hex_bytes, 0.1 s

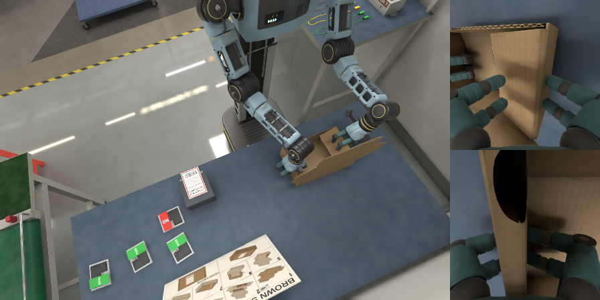R 209 1010 337, 0 100 0, 93 0 36, 3, tips 19 -13 108, 19 6 108, -19 6 108, -19 -13 108. L 409 943 414, -38 91 -16, 85 42 32, 48, tips 19 32 116, 19 -32 116, -19 -32 116, -19 32 115. Base. Camera 1811, -6 92 40, 100 7 0

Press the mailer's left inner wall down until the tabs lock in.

800800800800800800FFF80080080080080080080080080080080080080282581C7317F67F5921800800800800800800800800800800800800800800800
